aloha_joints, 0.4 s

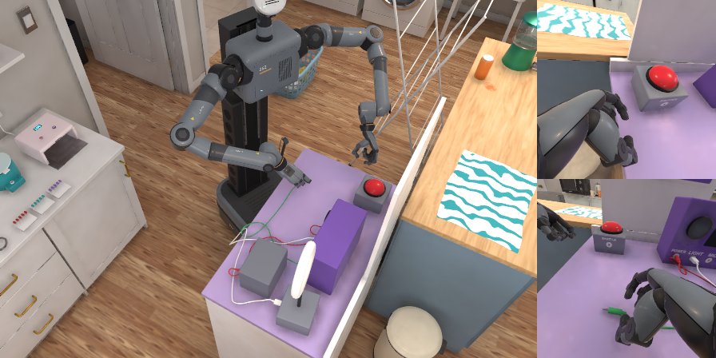R joints 24 70 -52 118 -130 35 -120, 428 -90 888, -13 45 -89, 99 14 -7, 15, tips 17 25 108, 26 69 109, 6 44 75, -13 40 67. L joints 36 77 -61 105 -112 28 -91, 523 169 913, 4 -71 -70, -84 -40 36, 16, tips 17 -24 108, 26 -69 109, 6 -44 75, -13 -40 67. Torso joints 726. Base. Camera 1330 -951 2421, -50 38 -78, 60 80 1
[0.630, 1.350, -1.059, 1.835, -1.961, 0.497, -1.596, 0.16, 0.017, -0.024, 0.108, 0.026, -0.069, 0.109, 0.006, -0.044, 0.075, -0.013, -0.040, 0.067, 0.415, 1.216, -0.900, 2.057, -2.264, 0.606, -2.101, 0.16, 0.017, 0.025, 0.108, 0.026, 0.069, 0.109, 0.006, 0.044, 0.075, -0.013, 0.040, 0.067, 0.726, 0.000, 0.000, 0.000]

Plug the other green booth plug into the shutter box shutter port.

[0.630, 1.351, -1.059, 1.836, -1.962, 0.497, -1.595, 0.17, 0.017, -0.024, 0.108, 0.026, -0.069, 0.109, 0.006, -0.044, 0.075, -0.013, -0.040, 0.067, 0.413, 1.113, -0.915, 1.992, -2.354, 0.625, -2.071, 0.16, 0.017, 0.024, 0.108, 0.026, 0.069, 0.109, 0.006, 0.045, 0.075, -0.013, 0.041, 0.067, 0.726, 0.000, 0.000, 0.000]
